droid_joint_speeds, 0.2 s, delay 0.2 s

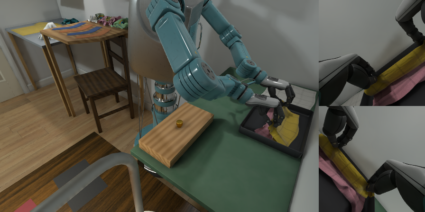R joints 62 51 -100 113 -21 -78 104, 527 -257 68, 52 -18 -84, 84 -11 54, 0, tips 12 36 125, 17 49 125, 4 50 125. L joints 57 1 -86 73 -22 -56 91, 580 -107 67, 52 -19 -84, -82 19 -54, 0, tips 15 -43 122, 21 -55 124, 4 -53 123. Torso joints 291. Base. Camera 308 -907 552, -28 75 -60, 94 35 -1

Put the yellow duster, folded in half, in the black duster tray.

[-0.11, -0.05, -0.08, 0.06, -0.14, -0.16, 0.07, 1.00, 0.000, 0.000, 0.000, 0.000, 0.000, 0.000, 0.000, 0.000, 0.000, -0.13, 0.10, -0.04, 0.19, -0.13, -0.11, 0.04, 1.00, 0.000, 0.000, 0.000, 0.000, 0.000, 0.000, 0.000, 0.000, 0.000, -0.001, 0.000, 0.000, 0.00]
